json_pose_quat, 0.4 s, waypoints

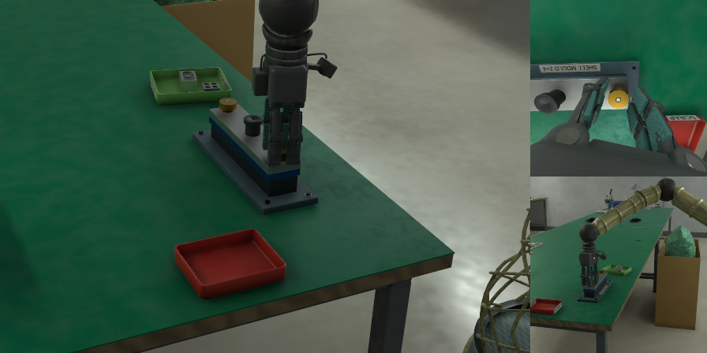R 765 91 92, 0 0 -100, 8 100 0, 42. Base. Camera 1086 1313 716, -21 -86 -47, -98 21 4
{"arm": {"position": [0.765, 0.091, 0.092], "rotation": [0.001, -0.040, -0.999, 0.001], "gripper": 0.042}, "base": [0.000, 0.000, 0.000]}

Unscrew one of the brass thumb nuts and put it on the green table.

{"arm": {"rotation": [0.001, -0.468, -0.883, 0.000]}}
